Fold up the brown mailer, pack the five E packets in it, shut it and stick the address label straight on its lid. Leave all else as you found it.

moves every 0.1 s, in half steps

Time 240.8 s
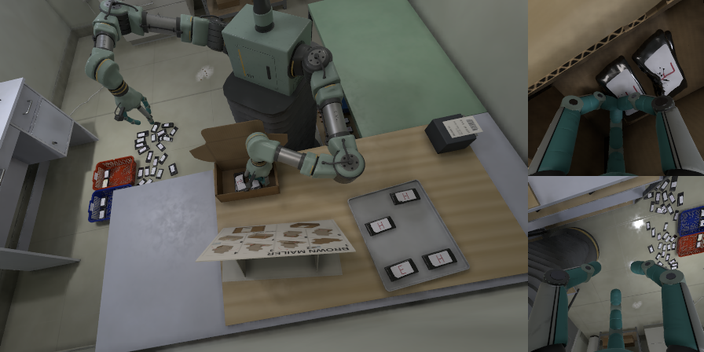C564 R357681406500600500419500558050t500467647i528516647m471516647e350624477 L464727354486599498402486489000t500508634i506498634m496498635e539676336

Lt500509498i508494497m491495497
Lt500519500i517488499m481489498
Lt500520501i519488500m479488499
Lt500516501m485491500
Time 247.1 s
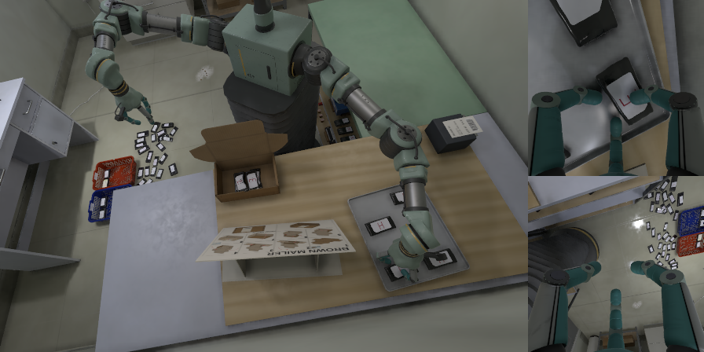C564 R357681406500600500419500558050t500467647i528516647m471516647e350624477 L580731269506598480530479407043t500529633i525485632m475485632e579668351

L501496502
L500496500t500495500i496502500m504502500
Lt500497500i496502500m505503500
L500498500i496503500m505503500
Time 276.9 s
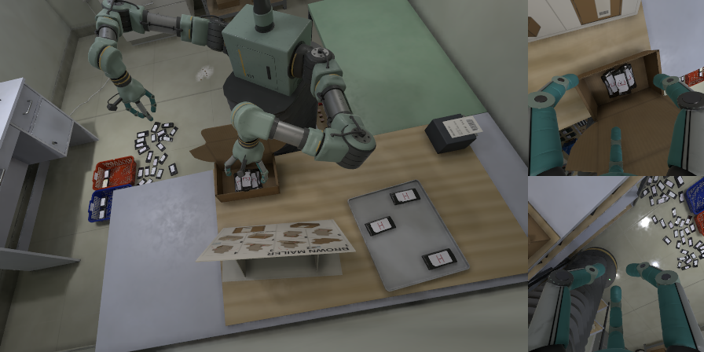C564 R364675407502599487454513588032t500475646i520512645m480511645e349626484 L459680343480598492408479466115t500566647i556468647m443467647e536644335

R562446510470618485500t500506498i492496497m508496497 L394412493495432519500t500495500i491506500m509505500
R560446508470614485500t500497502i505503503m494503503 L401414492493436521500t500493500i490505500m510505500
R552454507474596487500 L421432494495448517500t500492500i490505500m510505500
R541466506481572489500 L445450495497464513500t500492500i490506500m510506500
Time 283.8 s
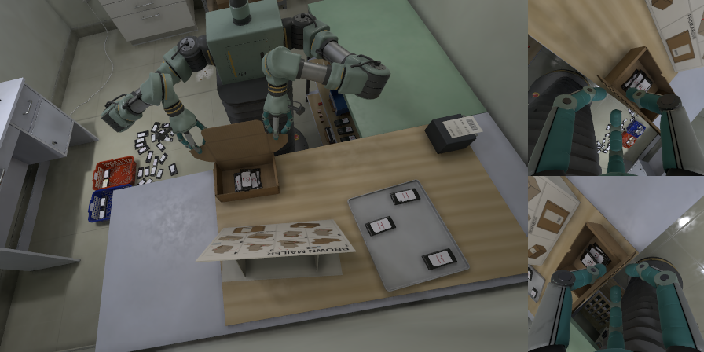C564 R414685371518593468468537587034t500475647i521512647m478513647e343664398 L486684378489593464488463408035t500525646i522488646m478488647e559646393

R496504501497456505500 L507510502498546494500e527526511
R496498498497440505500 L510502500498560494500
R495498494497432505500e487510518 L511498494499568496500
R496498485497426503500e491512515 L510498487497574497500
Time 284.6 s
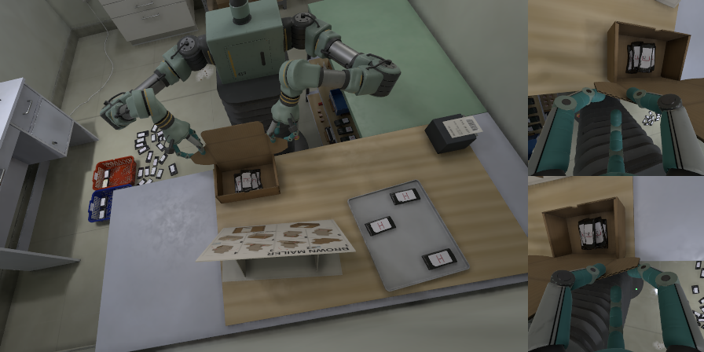C564 R413685366533594486415535540036t500474647i521516647m478513647e340665402 L488685374471594480425465444035t500526647i521485647m478488647e570652399

R511496476498424501500 L497496474499576498500t500499500i502503500
R515496477497424503500i502496500 L493496475499576498500
R518496478497424503500i501495499 L490496475499576498500i502504500
R521496481497424503500 L487496477499576498500t500499500
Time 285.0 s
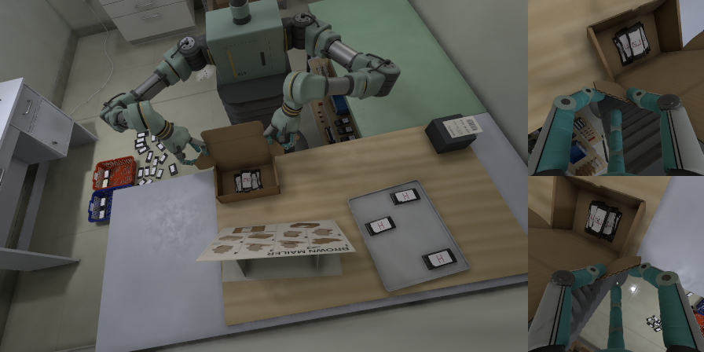C564 R415685362534594500406534500036t500474647i522515647m478513647e343662398 L487685370466594494408466480036t500526647i522485647m478488647e569651398

R522496482498424501500i501494499 L485496478497576500500i502505500
R524496486498424501500 L482498481497576500500
R526496487498424501500 L481498482497576500500
R528496490497426500500 L480498485497574500500i500504500
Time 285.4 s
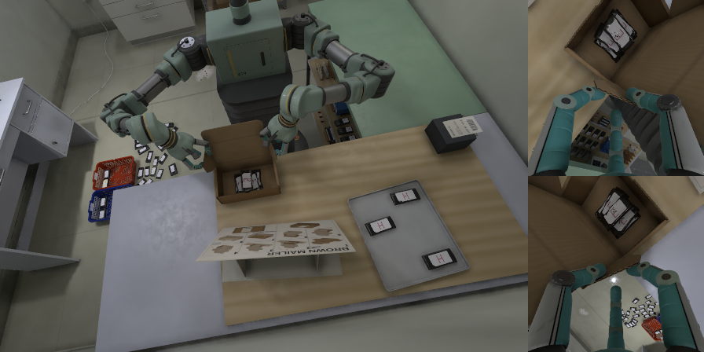C564 R419685360530594515415534460036t500474647i523513646m478513647e349657392 L484685366467594508408466521036t500525647i523487647m478488647e564648395

R525498493497430500500i500496500 L480498488497570500500
R522498495497444500500i500496500 L484496493497556500500
R514496499498464501500 L489496496499536498500i500503499
R505496503498494501500 L500496503500508500500
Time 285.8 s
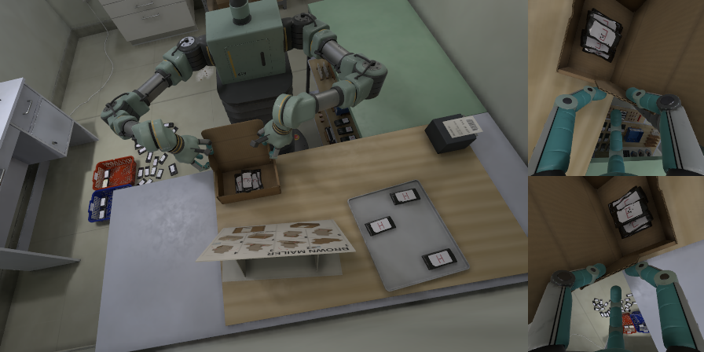C564 R422685358525594522430533436034t500474647i522511646m478513647e355652388 L481685365471594516419467548034t500525647i522488647m478488647e557644392

R495496507500522500500i501498500e491518505 L508498509500478500500e511516504
R483496511500550500500i501499500 L517498515500450500500i501501500e535526515
R477498513502570499500 L522498518501428502500e545532521
R477496516502582499500i501500500 L522498521501418502500e547528524
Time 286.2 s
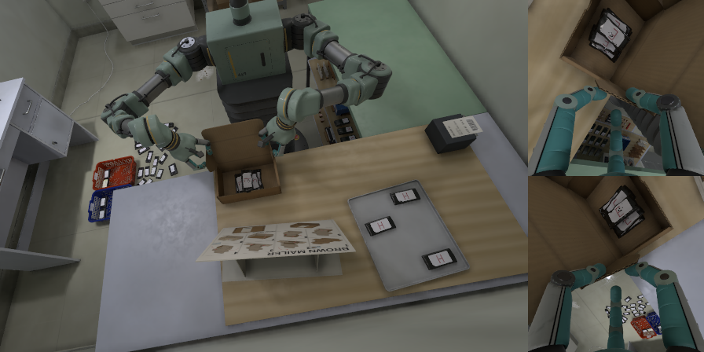C564 R419685359530594514415533458034t500474647i522511646m478513647e351656390 L483685366468594508408467523034t500525647i522489646m478488647e561647394

R478496518502586499500 L520496522501414502500i501500500e540526521
R482488519502584499500i501501500 L516490523501416502500
R484474518503574497500 L515474522503426503500
R490450516500558497500i500501500 L509450518501442504500i500499500
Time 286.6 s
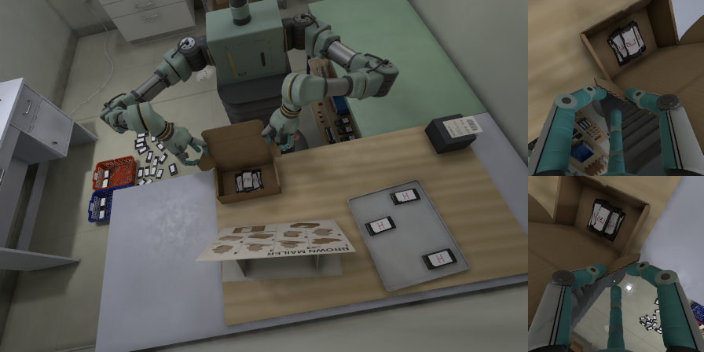C564 R416683362534594500406534501035t500474647i523512646m478513647e345661396 L486683369466594493408466479035t500525647i523489646m478488647e567650397

R493436513494534492500 L508436514492466506500
R490444510479506486500 L510444512475494510500
R485466507462482479500 L514466512457518514500
R482488507449464472500 L520488509444536517500
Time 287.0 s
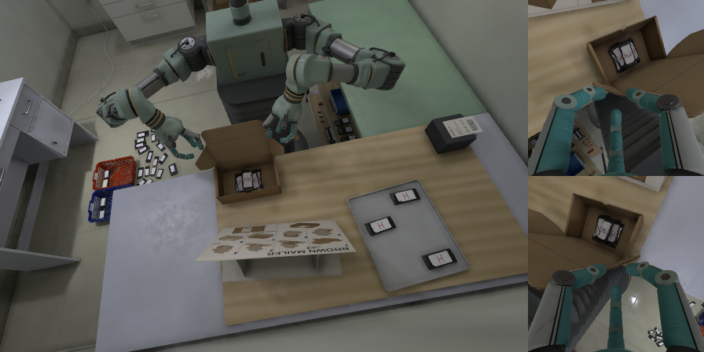C564 R414675362542590487410543499035t500474647i523512646m478513647e341660400 L487675370461589478412457482035t500525647i522488646m478488647e572647401

R480500503441454468500 L522500508437546517500
R480506503437450466500 L523506507433550518500
R478508502435450467500 L522508508431550520500
R478508502437450466500e447542607 L523510507429550521500
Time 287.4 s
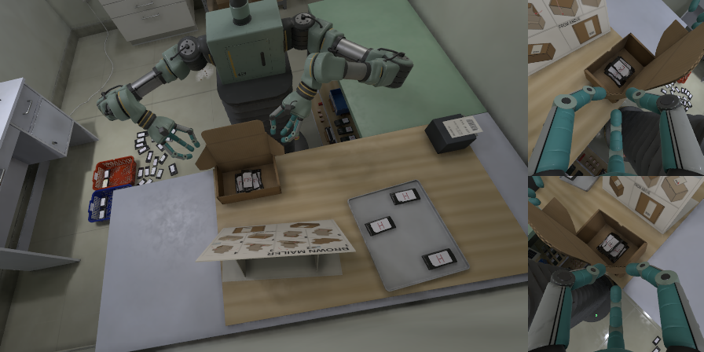C564 R412676362564572473425551458035t500474647i522512646m478513647e330668416 L490676370443572460418449525035t500525647i522488646m478488647e584658411

R480508501437450466500 L523510507429550521500
R480510498437450466500 L524510504429550521500
R479510496437452466500 L522510505431550520500
R479510496437454466500 L522510502434548520500
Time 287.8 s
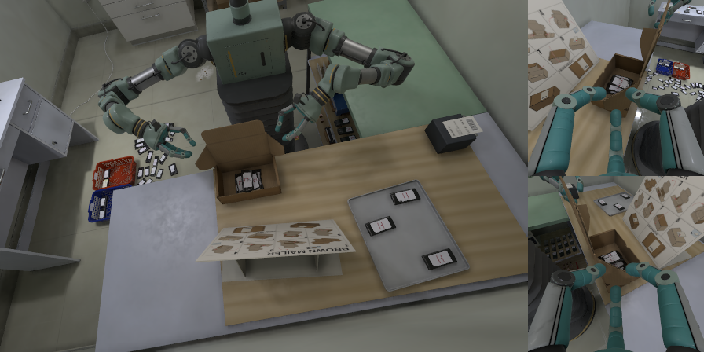C564 R409677362584547473452541423035t500474647i522512646m478513647e323673432 L493677371423547456437459566035t500525647i522488646m478488647e595672428

R479514496441456468500 L521512501435546519500
R481526495447462473500 L520524499444538517500
R482536497460470479500 L519534498456528512500
R486540498474480487500 L516540497472516510500
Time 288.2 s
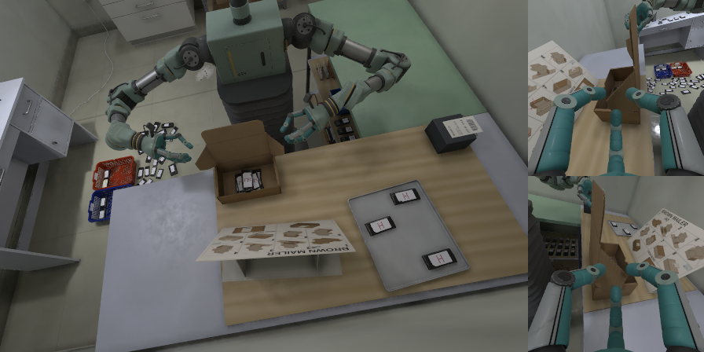C564 R406681361595527481475523406035t500474647i522512646m478513647e324682435 L496681371411527462456477587035t500525647i522488646m478488647e598682439

R491536502 L511536501485508504500
R497524503 L507524502
hold
hold
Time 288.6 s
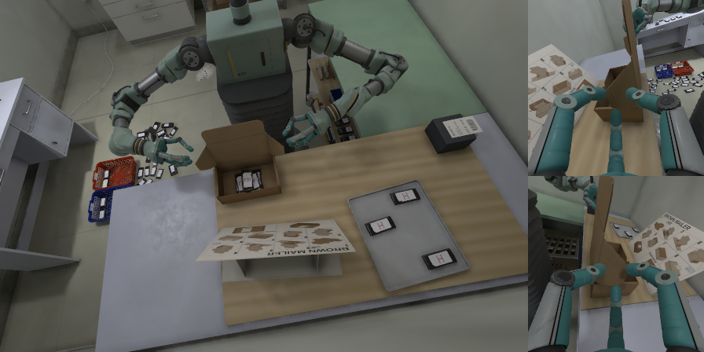C564 R405685361595525483478520404035t500474647i522512646m478513647e326686436 L497685371410525463458481589035t500525647i522488646m478488647e598686442

hold
L500498503
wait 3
L501496504
hold
hold
L500498503
hold
hold
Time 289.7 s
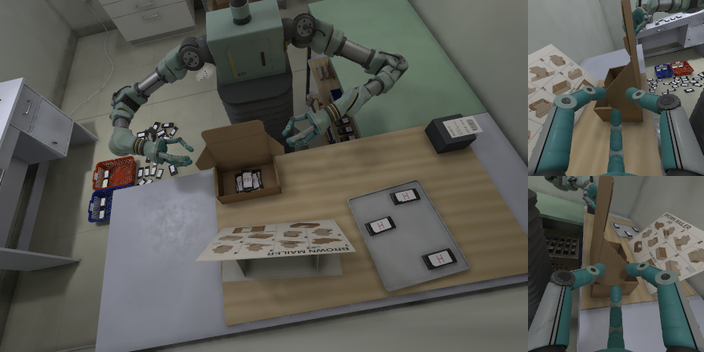C564 R405685361595525483478520404035t500474647i522512646m478513647e326686435 L497685371410525463458481589035t500525647i522488646m478488647e598686442

R504498502t500495500i504503500m496502500 L495498504t500505500i504497500m496497500
R510500500500498500500t500490500i509506500m491505500 L488500504500498500500t500511500i509494500m491494500
R519502498500496500500 L477502506500496500500
R529504495499494498500 L465506508498494501500m494497500
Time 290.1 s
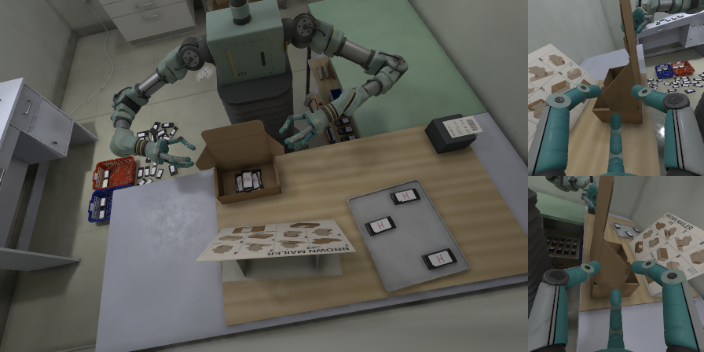C564 R407685361596525485480520404053t500465647i530517647m470517647e326687434 L495686371411525462457480588053t500535647i530483646m471483647e598686441

R537504496 L455504505498494501500
R543502499497496500500t500499500 L450502502
R545500505 L449498497
R546498506500498500500 L449500495
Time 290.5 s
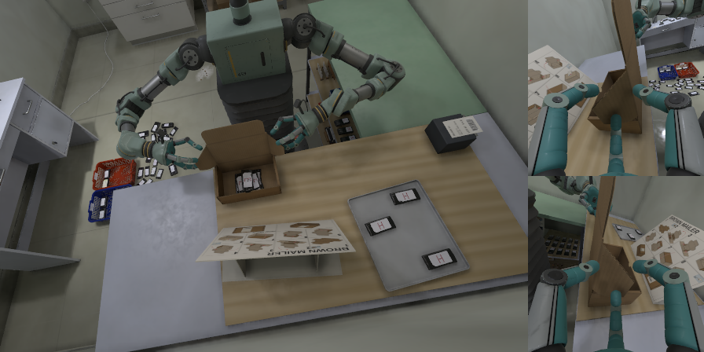C564 R414686360596525487482519403056t500464647i531518647m469518647e329690430 L487686371412524460455481587056t500536647i531482646m469482647e595688436

R547500508 L453500492
R546500506 L460502491
R543500506 L470500491
R538500503 L479500493
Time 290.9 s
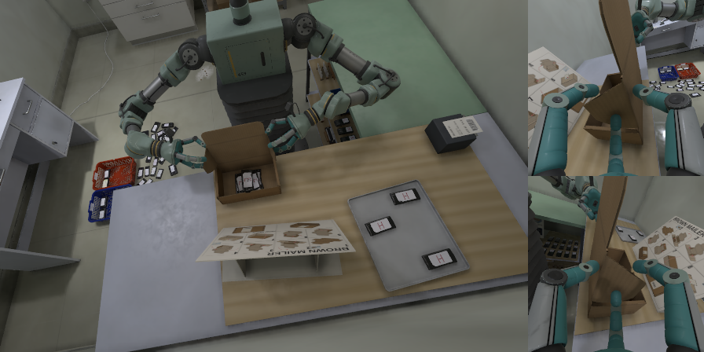C564 R421687361596525487482519404056t500464647i531518647m469518647e331693427 L480687369412524460455481587056t500536647i531482646m469482646e590691429

R530500502 L487498497
R521500501 L493498501500500500500
hold
hold
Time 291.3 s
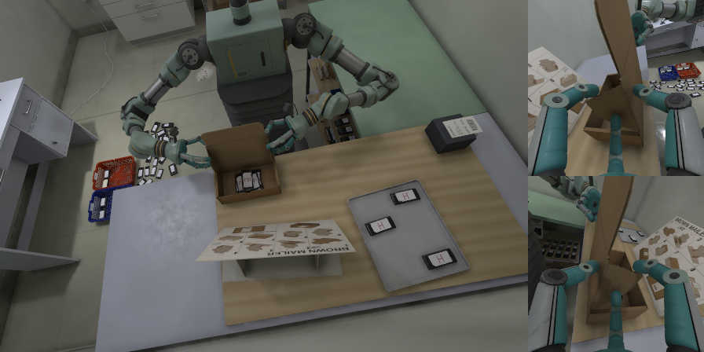C564 R424687360596525487482519404056t500464647i531518647m469518646e333694425 L479687369412525460455481587056t500536647i531482646m469482646e589691428

hold
hold
R503500497506500501500 L499500498504500502500m499501501
R505504493510500502500 L499502493510500502500
R506508485518500503500 L500506484518500503500
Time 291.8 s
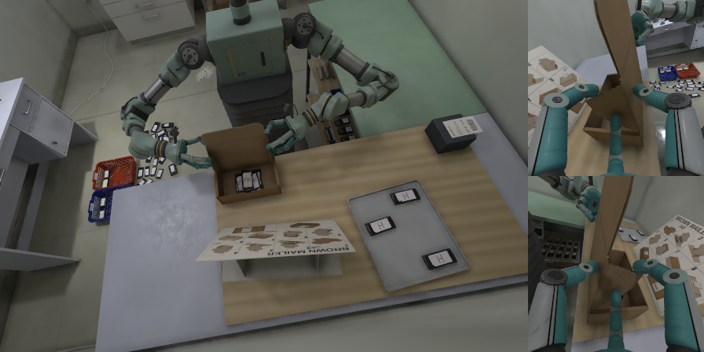C564 R424687360596526487482521404056t500464647i531518647m469518646e333694424 L479687368412525460455479587056t500536647i531482646m470482647e589691427

R505510478525500503500 L502510478527500504500m498501500
R506512472531500503500 L504512473532500505500
R507512471535500505500 L505514471535500505500
R507512471538500506500m498500501 L505514471536500507500m497500501
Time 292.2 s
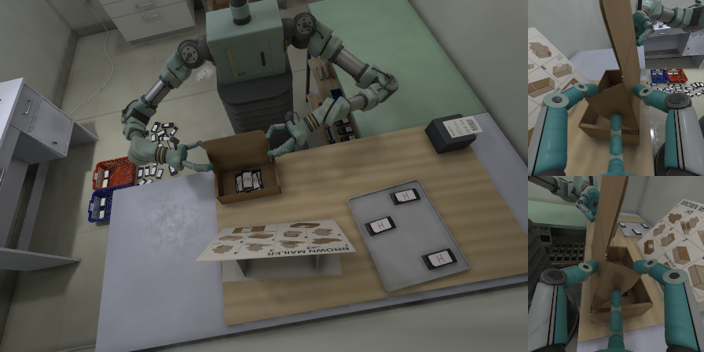C564 R425689356595529492481536409056t500463647i531518647m470518646e336693419 L480689364411529465455464582056t500536647i532482646m469482646e587691425

R507512474538500506500 L503514472536500507500i499500500
R507514474538500506500 L503514475536500507500
R506516475537500504500t500501499 L503516475538500506500
R506518475537500504500 L504518476538500506500i497499501
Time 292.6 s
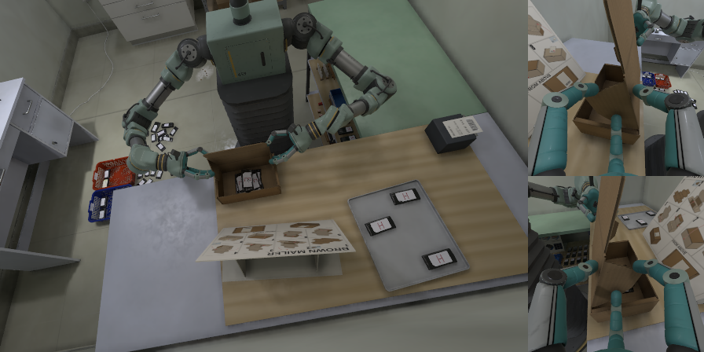C564 R426692351594533499480554418057t500463647i531518647m469519647e340692412 L481692359410533471457446572057t500536647i533483646m468482647e585691421

R506520475538500506500t500502499m498499500 L504520476536500507500i497499500
R507522477536502507500 L502522478536500507500i496499500m499500500
R505522478536502507500 L502522480536500507500
R505522481536500507500t500501500i499499500m500498500 L502524480538500506500
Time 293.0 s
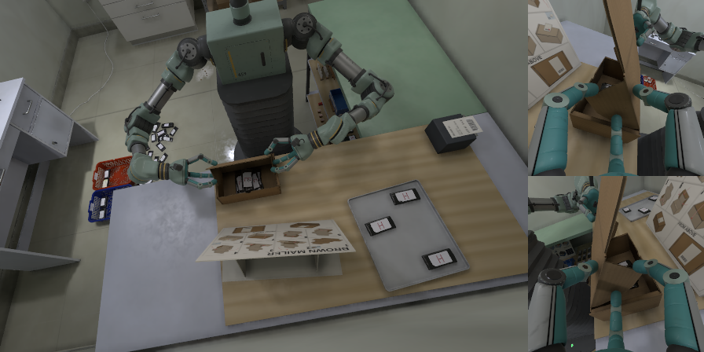C564 R426696347593536506478569431057t500463646i532518647m468519647e344691406 L481696355409535479459431559058t500536647i533482647m468482647e582691418

R503524482537500504500t500504500i494497499m506496499 L502524483538500506500i496500499m500499500
R505524483535500505500t500507498i490494497m510494497 L502524483535500505500i495500499
R504522486534502504500t500508498i490494497m511493497 L502524486532500505500m501499500
R505518491527502504500i492496498m507495498 L501518489527500504500
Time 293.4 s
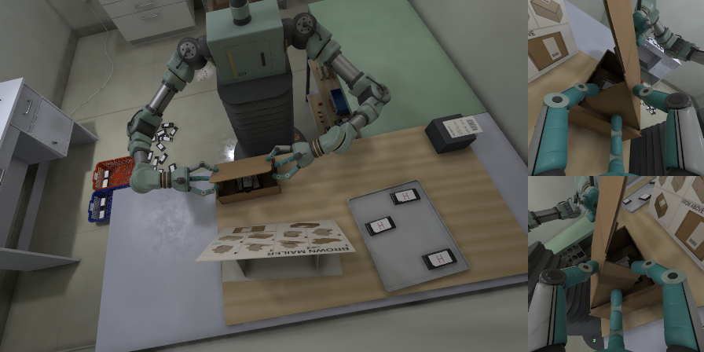C564 R427700344592536514476581447050t500464646i529516646m474516645e348691401 L482700352408536486462419544058t500536647i532482647m467482647e578692415

R503512495520500502500t500504500i495497499m500498501 L501512494520500502500
R502506499511500501500t500502500i498499500m496500502 L499506498511500501500i496500500m502500500
Ri499499500m495501502
Rt500501500i500499500
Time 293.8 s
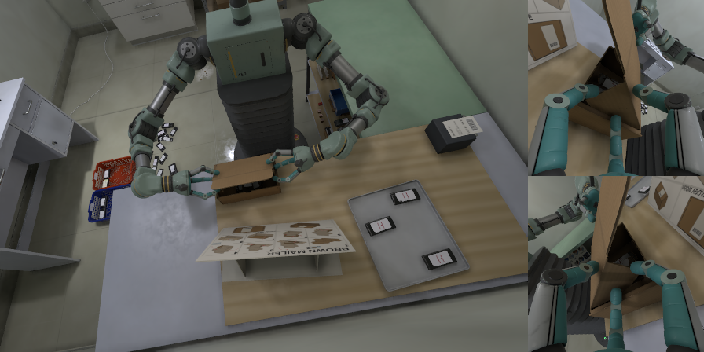C564 R427702343592536517475585454049t500465646i528516646m474516646e350691399 L482702351407536490462415536057t500536647i530482647m468481647e577693414

Ri500499500 L500498503m502501500
Lm502501500
Rt500501500m498500500
Rt500500499i500501500 Lm502501500e505484496
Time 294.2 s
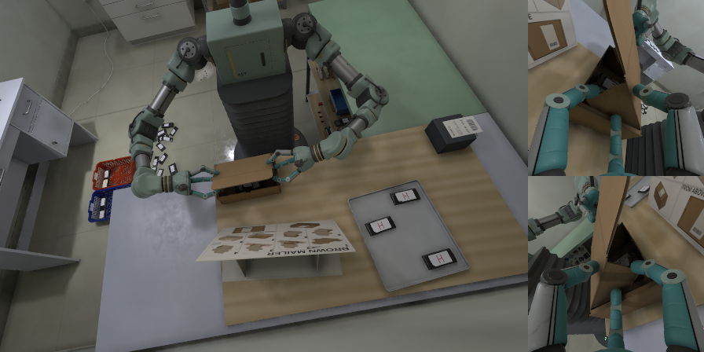C564 R427702343592536517475586455051t500465647i529516646m472516646e350691399 L482702351407536490463415536056t500536647i530482647m468481647e577693414

Li498500500m503501500e512464493
Rm498500500 Le518444491
Le517440489
Rt500500501 Le514438489
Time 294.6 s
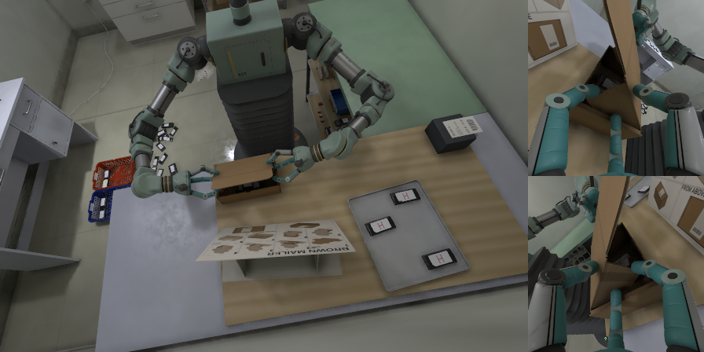C564 R427702343592536517475585455053t500464646i529517646m471517646e350691399 L482702351407536490463415536056t500536647i530482647m469482647e580685413

Li499500499e510438487
Le507436487
Rt500501500i501500500 Lm502502499e504438486
Le499444486
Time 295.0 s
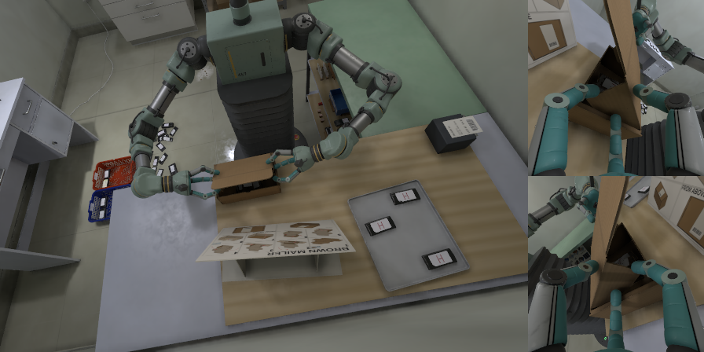C564 R427702343592536517475585455053t500463647i530517646m471517646e350691399 L482702351407536490463415536056t500536647i531482646m469482647e582674411

Rm500500501 Le496446485
Lm501501500e493448485
Ri499500500 Le494444487
Le492444486
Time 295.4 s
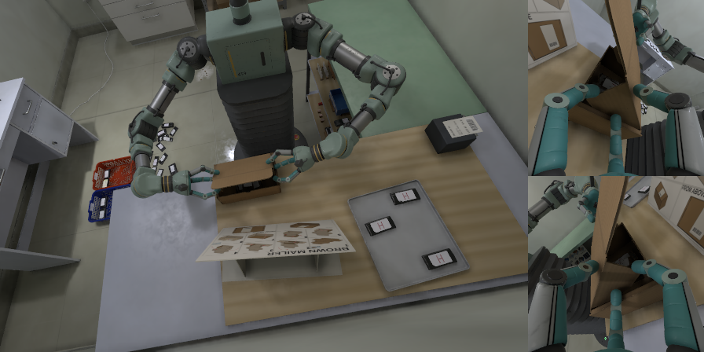C564 R427702343592536517475585455053t500464647i530517646m471517647e350690399 L482702351407536490463415536056t500536647i531482646m470482646e582665409

Re505502496 Le487448484
Rm499500500e505496496 Lm500501500e485450484
Li499500501e482452484
L503498503t500503500i503497501m496499500e484456487
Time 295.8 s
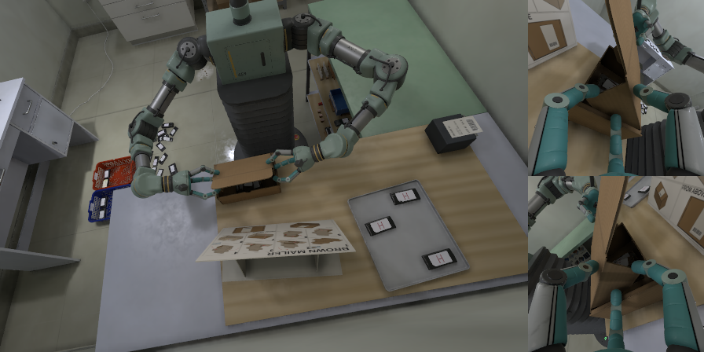C564 R427702343592536517475585455053t500464647i530517647m471517647e350690399 L482702351407536490463415536056t500536647i531482646m470482646e580656407

L515494506t500513499i512492500m487494500
L528486513t500523499i521488499m477488499
L547480526497496500500t500525499i523487499m475485499
L553476540493494498500t500520500i519490500m482488500
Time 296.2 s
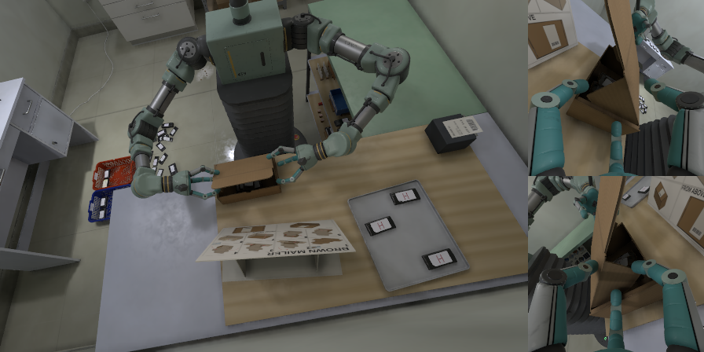C564 R427702343592536517475586455054t500463647i530517647m471517646e350690399 L485701353407536489462415536098t500558646i548471647m450472646e582651409

L530476560479486493500m491494500
L499476578467478488500t500504500
L475478590457472485500i501500500
L463478591456468487500
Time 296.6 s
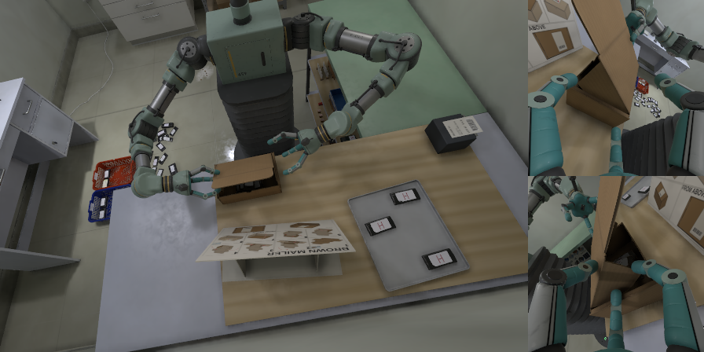C564 R427702343592536517475585455054t500463647i530517647m471517646e350690399 L488697363412538474453423544120t500568646i559466647m442466647e590648420

L453482579460472489500e502490506
R501498502 L442486559467476491500e480502472
L428494532478484492500e455508438
L418500510e435512419
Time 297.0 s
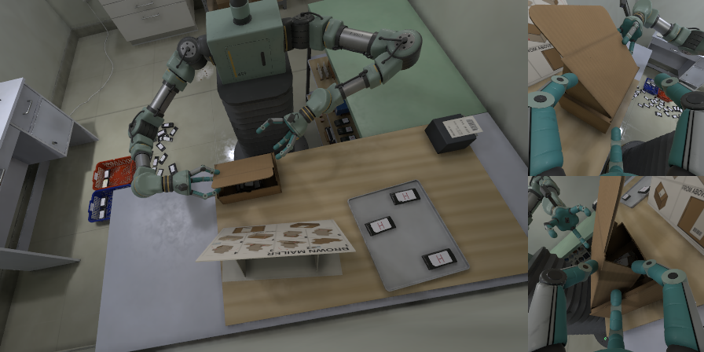C564 R427702343592536517475585455054t500463647i530517647m471517646e350691399 L479695373419536454442436551120t500568646i559466647m441466647e589647418

L407502493e418506407
L403502485
L402502484
L402502484
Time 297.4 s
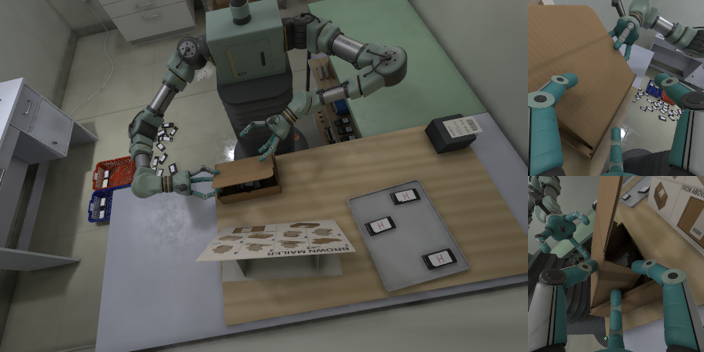C564 R427702343592536517475585455054t500462647i530517647m471517646e350690399 L463696371420536452441438551120t500568646i559466647m441466647e575647403

L402502484
L403500485
L403500485
L406502486
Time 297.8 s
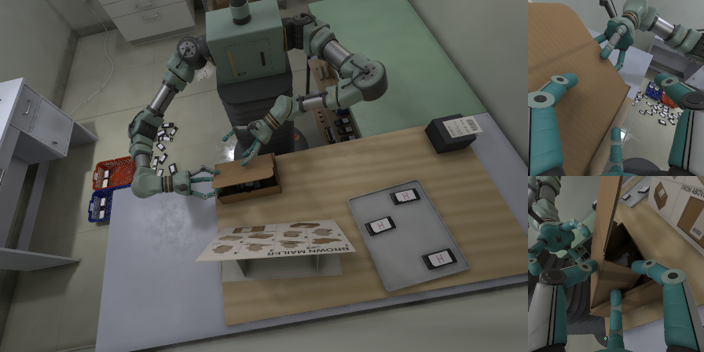C564 R427702343592536517475585455055t500462647i530517647m471517646e350690399 L446697368420536452441438551120t500568646i559466647m441466647e558648392

L423504485
L443508484
L469508487
L486506488
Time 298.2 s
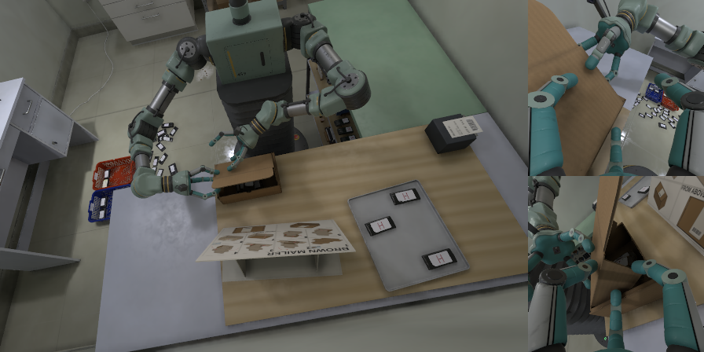C564 R427702343592536517475585455055t500462647i530517647m471517646e350690399 L435698365420536452441438551120t500568646i559466647m441466647e547649387

hold
hold
L501500502i500498500
hold
hold
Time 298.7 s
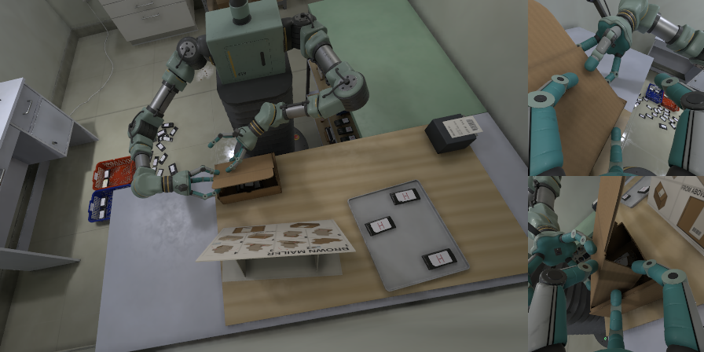C564 R427702343592536517475585455054t500463647i530517647m471517647e350690399 L435699364420536452441438551119t500568646i559467647m441466647e546650387

R488492502t500501500i500499500
R473486501t500499500i500499500
R453478496t500498500i501501500m499501500 Li500497499
R444474491500502503500t500496500i502502500m497502500
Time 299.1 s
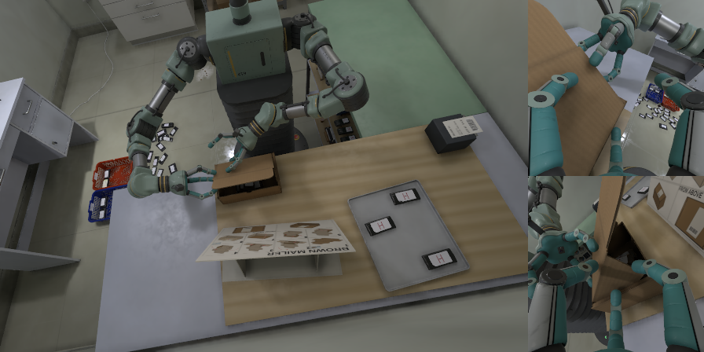C564 R423701342592536517475586455055t500462647i531517647m470517647e349689400 L435699364420536452441438551120t500568646i559467647m441466647e546650387

R446472484499504511500t500490500i509506500m490506500 L506500501504502502500
R458472480499508521500t500483500i516509500m484509500 L510500500510502502500
R473472476499514531500t500478500i521512500m479512500 L513502494518502503500i499497500
R484472474499518540500t500475500i523514500m476513500 L511504488527502504500i498496500
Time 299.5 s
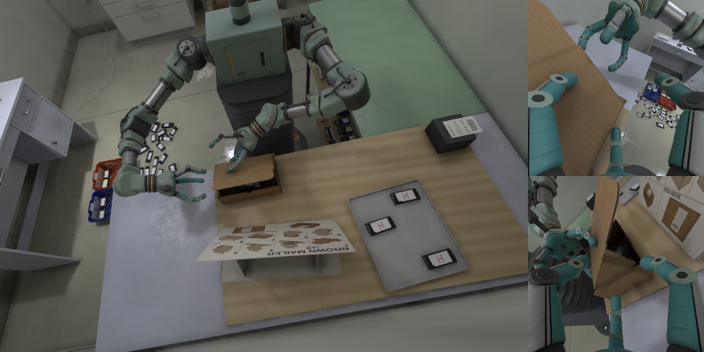C564 R415697339589545513465583456089t500445647i545526647m456526647e347682399 L435699364419537454442435549120t500568646i560468646m441466647e547649387

R490474472498520545500i519511499m481511499 L507506484532500505500i498495500
R493474472498520548500t500490499 L505506483535500505500
R497478471499520550500 L505506483535500505500
R505484471499522550500t500498500m498501500 L505508483535500505500i498495501
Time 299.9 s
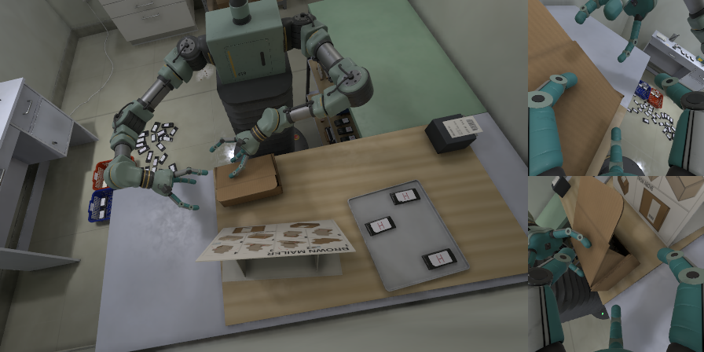C564 R413694333575566504440570461129t500428647i563536646m438536646e347673396 L436701361418543462444426537120t500568646i560466646m441466647e548646388

R516492469498522548500t500499500 L504510486535500505500
R526498469498522548500 L504510486535500505500i498496501
R536504468498520548500 L504510486533500506500
R543510468498520548500 L504510486532500505500
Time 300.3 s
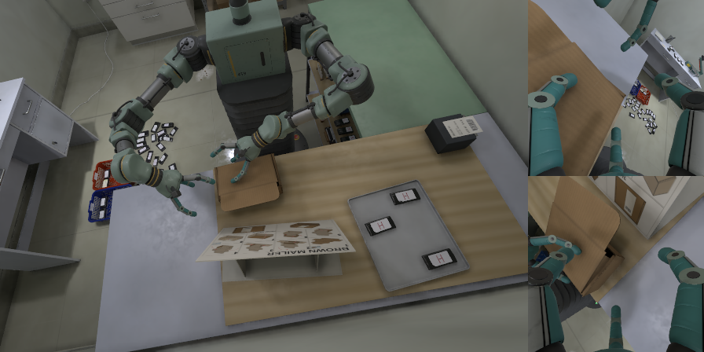C564 R415694328553584495419550469130t500427647i563537646m437537646e352665390 L437703359417547471446418521120t500568646i559465647m441466647e548644388

R548516467498520548500 L502510490527500504500
R549518468498520548500 L502506493521500504500
R544522472498518542500 Li499497499
R538528477498516535500e571486461
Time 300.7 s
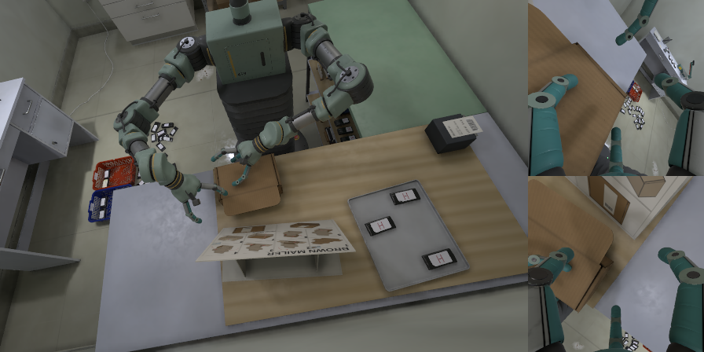C564 R422698322528596490406525479130t500427647i563537646m437537646e364659382 L437704357416549477448415511119t500568646i558465647m441466647e547643388

R526538484497512525500e554508472 L501500502503500500500i500497499e496502498
R517544492498506517500
R509546498 L500498503
R504546502 L500498503
